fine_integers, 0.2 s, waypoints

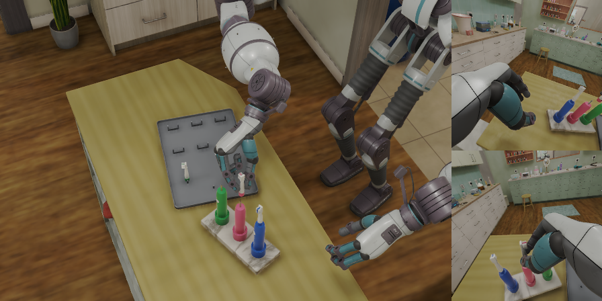R 902 312 236, 23 60 -77, 93 -36 0, 0, tips 22 45 153, 24 72 154, 9 55 79. L 809 582 228, 26 -62 -74, -92 -38 0, 39, tips 22 -28 153, 29 -87 155, 6 -88 155. Camera 1483 1081 1537, -36 -52 -77, -81 58 -1
90167,31174,23586,-21794,-14898,-7904,0,2160,4495,15261,2423,7156,15428,899,5507,7941,80932,58187,22776,21713,-14509,8349,3893,2168,-2827,15303,2930,-8740,15452,616,-8780,15493

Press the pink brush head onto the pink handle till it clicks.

91055,32118,23131,-21878,-14901,-7965,0,2248,5360,14980,2581,6256,15105,898,5506,7928,80947,58117,22803,21782,-14333,8450,3930,2187,-2780,15294,2927,-8742,15450,619,-8698,15487
